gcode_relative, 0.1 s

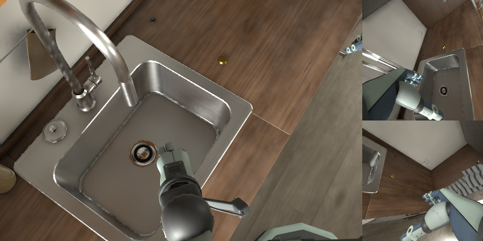R 488 59 1214, 0 0 -100, 100 0 0, 81, tips 13 -10 103, 18 89 104, 3 90 105, -11 90 102. L 359 451 1168, 3 -1 -100, -100 -5 -3, 81, tips 13 8 104, 18 -86 105, 3 -86 105, -10 -86 102. Camera 212 474 1815, 37 -7 -93, -19 -98 -1

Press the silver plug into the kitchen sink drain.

T1 G91 G1 X0.0 Y0.1 Z0.0
T2 G91 G1 X10.4 Y14.9 Z-9.1 A-0.5 B-1.9 C3.4 S62.4
T2 M100 (thumb) 0.1 -3.2 -0.3
T2 M100 (index) -0.1 3.8 -0.2
T2 M100 (middle) 0.0 3.7 0.0
T2 M100 (ring) 0.0 3.9 0.0
